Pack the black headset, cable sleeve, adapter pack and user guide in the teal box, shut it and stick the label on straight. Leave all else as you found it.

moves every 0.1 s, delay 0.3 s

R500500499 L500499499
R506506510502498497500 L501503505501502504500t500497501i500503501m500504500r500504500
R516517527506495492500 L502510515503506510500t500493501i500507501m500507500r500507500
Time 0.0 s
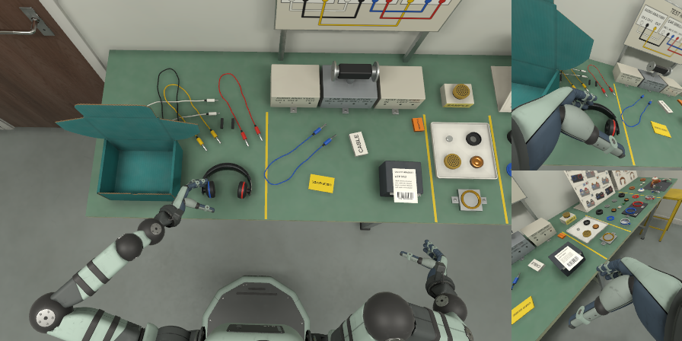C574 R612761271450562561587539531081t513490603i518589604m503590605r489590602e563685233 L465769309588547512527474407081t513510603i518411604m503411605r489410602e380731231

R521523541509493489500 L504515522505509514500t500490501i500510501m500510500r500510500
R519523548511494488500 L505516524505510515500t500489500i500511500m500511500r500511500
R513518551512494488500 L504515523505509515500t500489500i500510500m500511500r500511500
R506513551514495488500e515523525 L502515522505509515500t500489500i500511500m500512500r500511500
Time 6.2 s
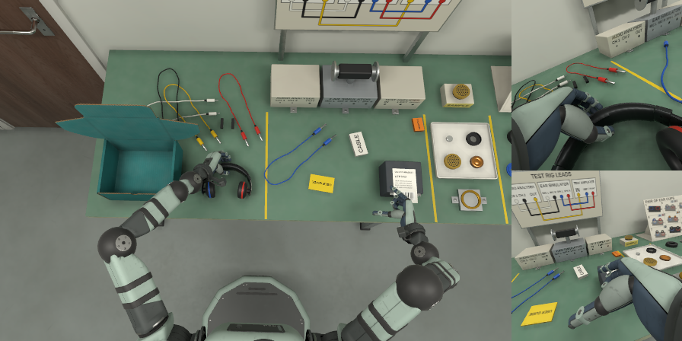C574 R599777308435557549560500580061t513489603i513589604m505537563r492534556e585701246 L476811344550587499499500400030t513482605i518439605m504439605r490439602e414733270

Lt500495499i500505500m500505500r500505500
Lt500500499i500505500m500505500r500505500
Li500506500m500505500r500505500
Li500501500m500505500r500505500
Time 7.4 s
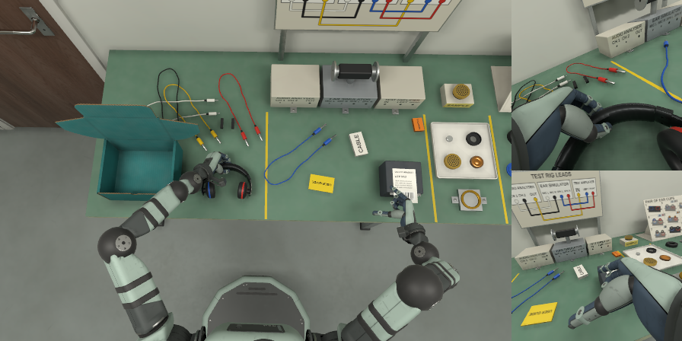C574 R599777308435557549560500580061t513489603i513589604m505537563r492534556e585701246 L476810344550587499499500400012t513476604i517451605m503451605r489454603e414733270

R472518485495486488500t500508497i500494498 L495454491501497494500t503466483e483485485
R472519493494486488500t500505496i500495494 L492453485501495490500t502466483m500508496
R473519505494487489500t500504494i500497495 L490451481501493486500
R474518519495487489500t500508501i500491500m500500499r500500499 L488458478501492484500
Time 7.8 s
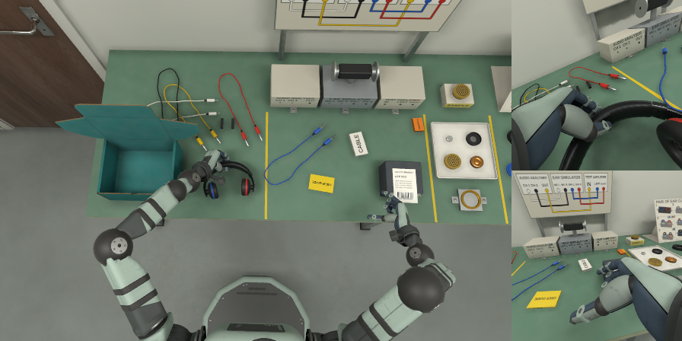C574 R591783303436568536548497588047t513499603i513579603m505537563r492534556e583700246 L475798342553585501501501400011t514476604i518452605m504453605r490456602e410727265

R476518531495488489500t500501499i500500499m500499500r500499500 L488468477501491483500
R476518537496489489500t498500498i499501499m500499500 L488480477501491483500
R476518539496489490500t500498496m500500501 L488490477502491482500
R475519535497491492500 L491497481502493486500
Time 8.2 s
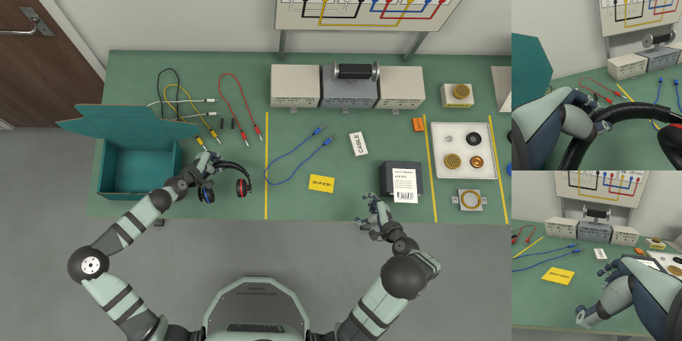C574 R581791307442579521532498595039t513504601i513573601m505537562r492534555e573703255 L471781336567574509511502401011t514476604i518452605m503453605r490455602e397725253

R474521528498495495500r500501500 L496499489
R474523520499497497500 L500499496500499498500
R474524515m500500499
R480519509 L500500499499500500500
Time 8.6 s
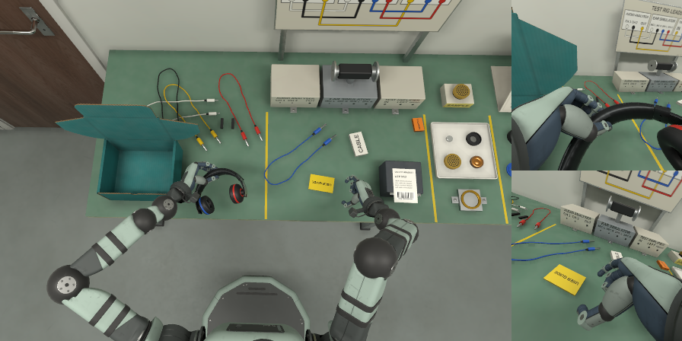C574 R569800324451587509518500598041t513503597i512576599m505537563r492533556e563710263 L468777328580557519523501403011t513476604i518452605m503453605r490455602e388730245

R490509503 L500499499
hold
hold
hold
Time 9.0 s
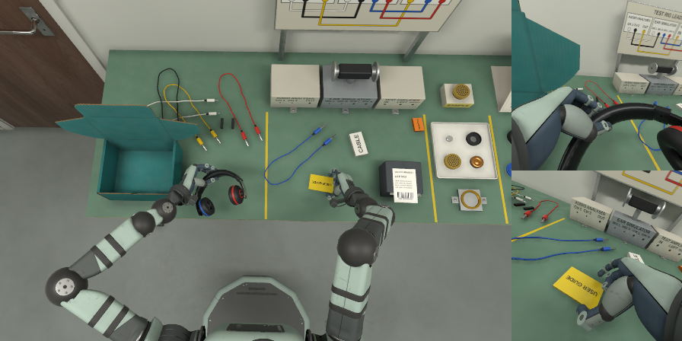C574 R561808329452588507516501599041t513503597i512576599m505537562r492534555e558715267 L468777328580557519523500403011t513476604i518452605m503453605r490455602e388731245

hold
hold
R500499500 L501500499
R501499500
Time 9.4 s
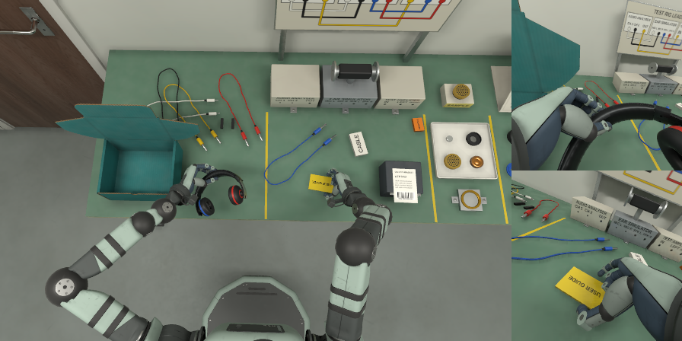C574 R561808329452588508516500599041t513503597i512576599m505537562r492534555e558715267 L468777328580557519523500403011t513476604i518452605m503453605r490455602e388730245

Re497504502
R501500499
hold
R500499499
R499500500
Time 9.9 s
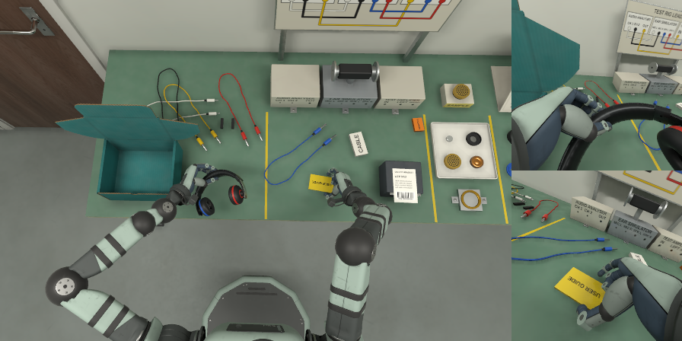C574 R561808329452587508516500599041t513503597i512576599m505537562r492534555e557716267 L468778328580557519523500403011t513476604i518452605m503453605r490455602e388731245

R497500501500501500500 Lt502465483
R496501502
R495500502
R495501501
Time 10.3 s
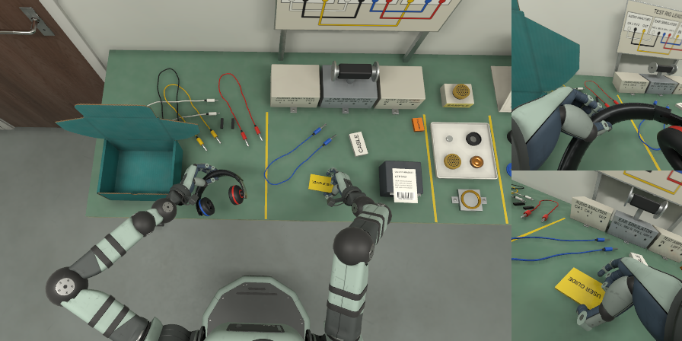C574 R561808329452587508517500599041t513503597i512576599m505537562r492534555e556716268 L468777328580557519523500403011t513476604i518452605m503453605r490455602e388731245

R496501501
R498502501
R499503500501501500500
R499504499
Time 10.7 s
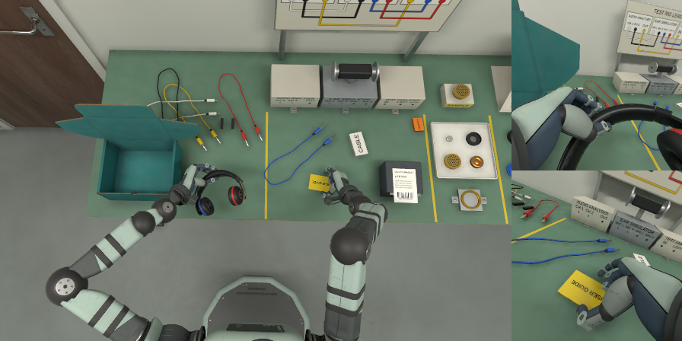C574 R558809331452588508517500598041t513503597i512576599m505537562r492534555e555716268 L468777328580557519523500403011t513476604i518452605m503452605r490454602e388731245

R500504499
R500505499
R501505499
R501505499
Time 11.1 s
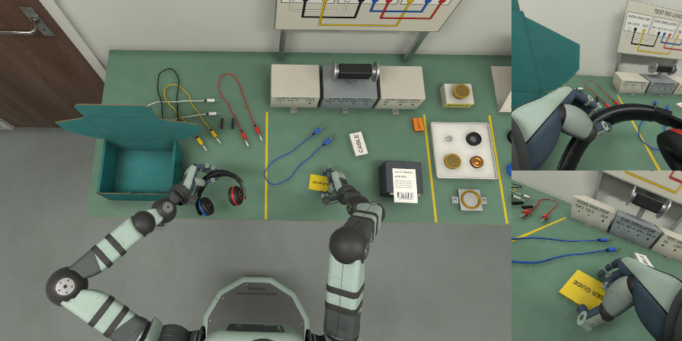C574 R558811331452587509518500598041t513503597i512576599m505537562r492534556e555718268 L468777328580557519523500403011t513476604i518452605m503452605r490454602e388731245

R501505499
R500499498
hold
hold
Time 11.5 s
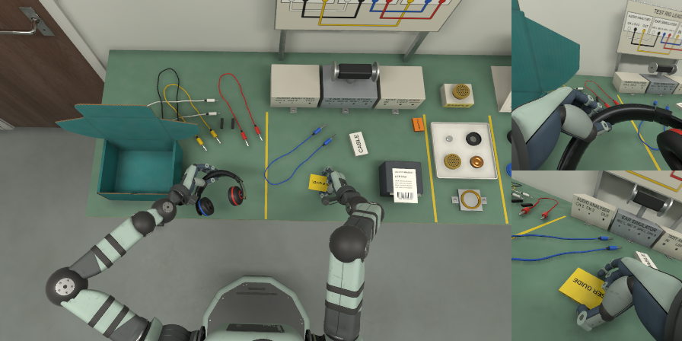C574 R558812331452587510518499598041t513503597i513575598m505537562r492534555e555719269 L468777328580557519523500403011t513476604i518452605m503452605r490454602e388731245

hold
hold
R501499499
R500500499t499503496i500497496 Lm501507497
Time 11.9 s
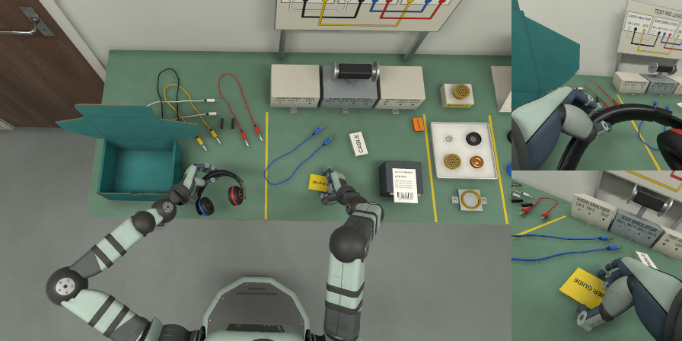C574 R558812331452587509518500598041t513503597i512576599m505537562r492534556e555718269 L468777328580557519523500403011t513476604i518452605m503452605r490454602e388731245

R500502499t500505494i500495494
R499503499t500505495i500495494
R498503500t500505496i500495496
R498503500t501506498i501495498
Rt500501500i500499500
R499502499t500504500i501495500m500500499r500500499
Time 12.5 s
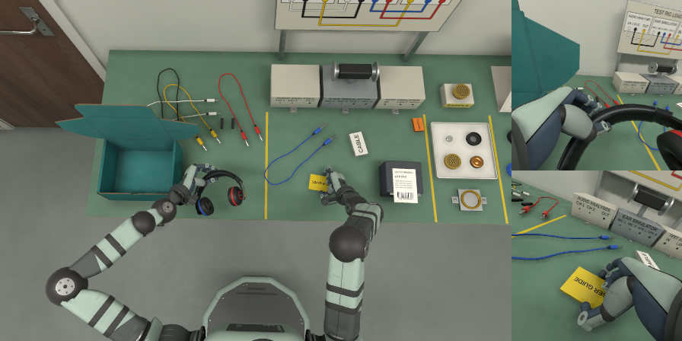C574 R557813331452587509518500598033t513508592i512570592m505537562r492534556e555719269 L468777328580557519523500403012t512476604i518452605m503452605r490454603e388731245

Rt499503500m500500498r500500498
Rt499504500m500500497
Rr500500498
hold
hold
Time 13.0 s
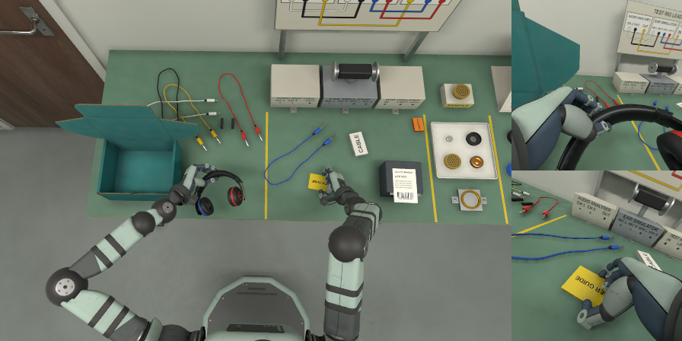C574 R557813331452587509518499598032t513509591i513570592m505537560r492534554e555719269 L468777328580557519523500403012t512476604i518452605m503452605r490454603e388731245

R499487499m500500499r500500498 L501487499
R498471499500499501500 L501474499
R495458496500499504500 L501467498t505465482r500506497
R490454492500498507500t500506499i500494499m500500499 L501469497
R484450490501497511500 L501479498
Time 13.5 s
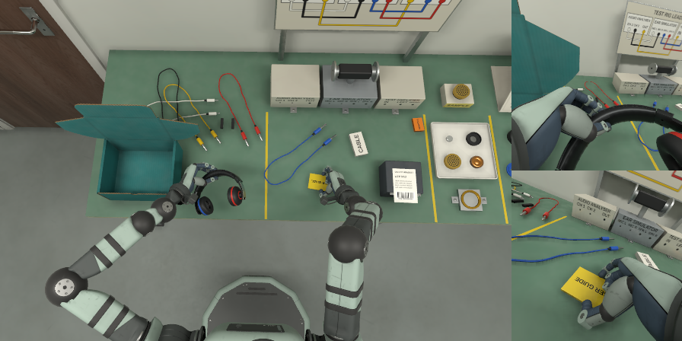C574 R556808332452587509518500598032t513509592i513570592m505537558r492534552e554716267 L468773328580557519523500403012t512476604i518452605m503452605r490454603e388729244

R480449489501496513500t501507499i501493499m500500498r500501499
R478449488501496515500e505478481
R477450488501495515500t501508499i501491498m500500498r500501498
R476452487501495514500
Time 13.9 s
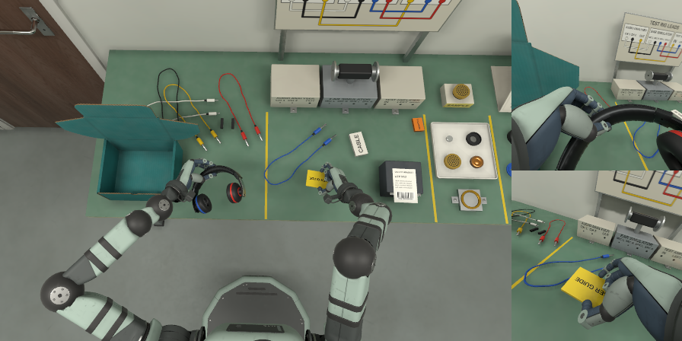C574 R550788328440580508514501599031t513509592i513570592m505537557r492534551e555704259 L468764328580557519523500403011t512476604i518452605m503452605r489454602e389725243

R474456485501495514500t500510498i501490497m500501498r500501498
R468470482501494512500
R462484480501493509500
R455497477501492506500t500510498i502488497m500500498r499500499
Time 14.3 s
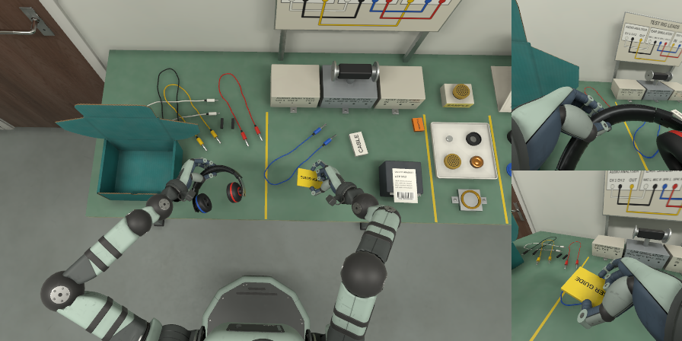C574 R539768322425566504507502600031t513509592i513570592m505537555r492536549e557695250 L468765328580557519523500403011t512476604i518452605m503452605r489454602e389725243

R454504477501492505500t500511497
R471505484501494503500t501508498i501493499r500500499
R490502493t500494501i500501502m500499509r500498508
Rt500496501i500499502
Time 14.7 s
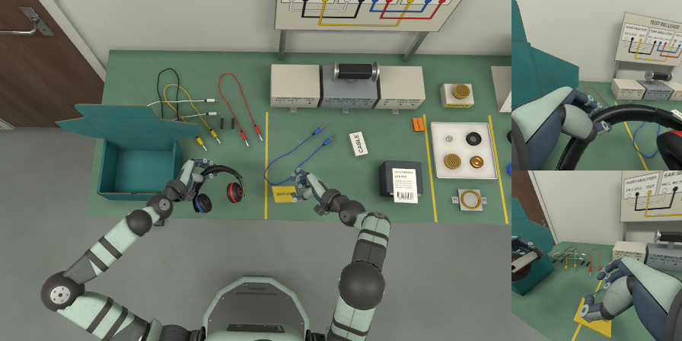C574 R521765313419558496496501600017t513519590i514559589m505538553r491536548e552693247 L468765328580557519523500403011t512476604i518452605m503452605r489454602e389725243

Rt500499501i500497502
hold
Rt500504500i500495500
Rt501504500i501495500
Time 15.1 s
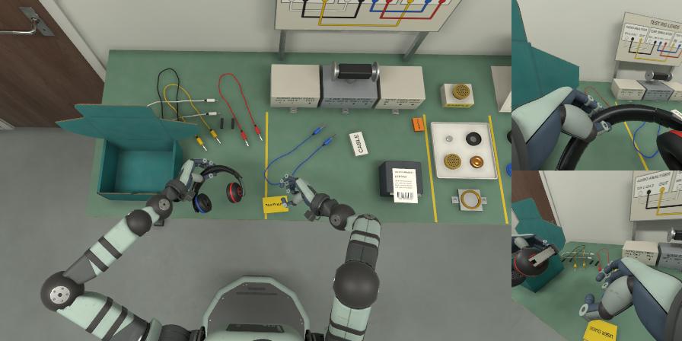C574 R519765312418557494494501600017t514518590i515557591m505536561r491534555e551693248 L468765328580557519523500403011t512476604i518452605m503452605r489454602e389725243

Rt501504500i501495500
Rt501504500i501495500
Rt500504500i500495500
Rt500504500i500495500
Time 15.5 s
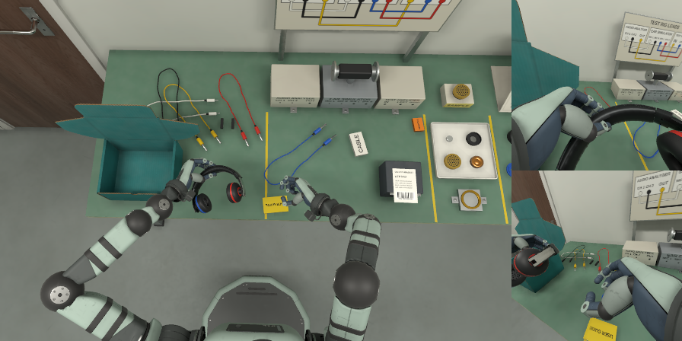C574 R518765312418557494494501600009t514523591i515551592m505536562r491534556e551693248 L468765328580557519523500403011t512476604i518452605m503452605r489454602e389725243

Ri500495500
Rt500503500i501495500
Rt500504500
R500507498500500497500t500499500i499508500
